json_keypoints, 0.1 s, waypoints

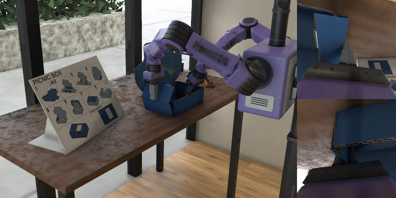R 492 -124 31, 43 -7 -90, 11 99 -3, 13. L 520 164 94, 0 0 -100, 10 99 0, 0. Base. Camera -337 1499 671, 52 -78 -35, -83 -55 0
{"right": {"points": [439.6, -115.6, 138.6, 489.8, -140.6, 31.2, 493.3, -107.7, 30.3]}, "left": {"points": [519.8, 163.9, 213.5, 520.8, 174.3, 93.6, 518.7, 154.4, 93.5]}, "base": [0.0, 0.0, 0.000]}

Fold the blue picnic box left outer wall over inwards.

{"right": {"points": [439.9, -112.8, 137.1, 490.3, -134.2, 29.9, 492.4, -114.3, 28.8]}, "left": {"points": [515.9, 132.2, 250.4, 517.4, 141.8, 130.4, 515.1, 122.0, 130.4]}, "base": [0.8, 0.0, 0.001]}
